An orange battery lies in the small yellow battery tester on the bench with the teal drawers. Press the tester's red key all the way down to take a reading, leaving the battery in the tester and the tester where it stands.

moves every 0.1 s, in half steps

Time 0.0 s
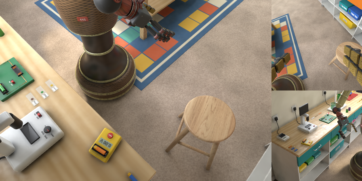C558 R524629407564566539541514410132e454502448

R497500503500500500460
R491500488499506503460
R479506465494514507460
R463512441491522510500
R455518425488528513460
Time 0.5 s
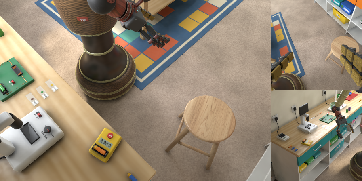C558 R521631400565570532533512406120e452501447

R452522416488530515460
R451522414487532518460
R449524414487532518460
R450524416485534518460
R450528416485534518460
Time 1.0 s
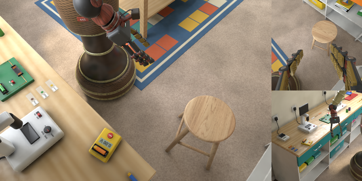C558 R508637378559580507504505400074e447501445

R450528416485532516460
R450530416487532516460
R450532416487534518460
R450532416487534518460
R450532418485534518462
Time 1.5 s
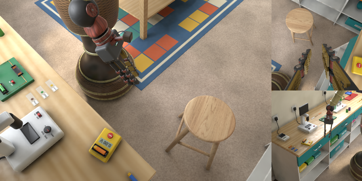C558 R495646354544588481474493404025e446505441

R450536418485532518500
R451536420485532516500
R457532431486530514500
R465524447490524512500
R480514469493514509500
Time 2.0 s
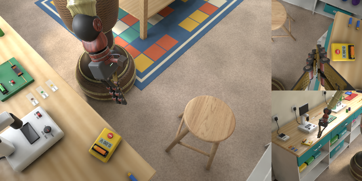C558 R484654336526590465453479414000e448512434

R489506489495506504500
R497502503
hold
hold
R493504488
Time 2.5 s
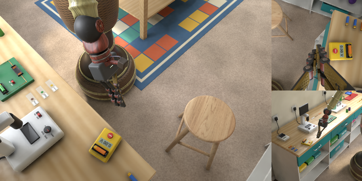C558 R484655335524590463452478415000e448512433

R483510461
R476516441
R472522431
R475530433
R476538436
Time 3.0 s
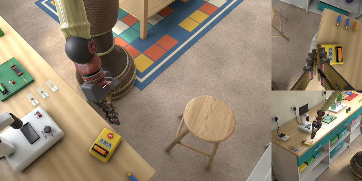C558 R478661318524590464453478415000e446522424

R483544453
R487546471
R492542490
R497534499
R499526503
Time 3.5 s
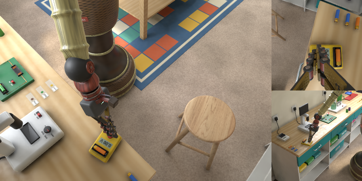C558 R476672312524590463452478415000e444535418

R500524504
R500518504
R500510504
hold
hold
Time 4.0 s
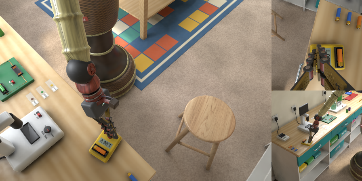C558 R476674312524590463452477415000e445537417

R500482504
R498452507502500499540
R492416514499500498540
R484398525499500498540
R474398539499500498540
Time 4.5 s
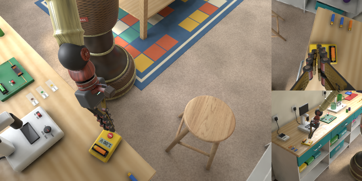C558 R474658315524589462452477415003e443525422

R471408547500500500540
R466426553502498499540
R468440550502498499540
R470460545502500499540
R478474534502500499540
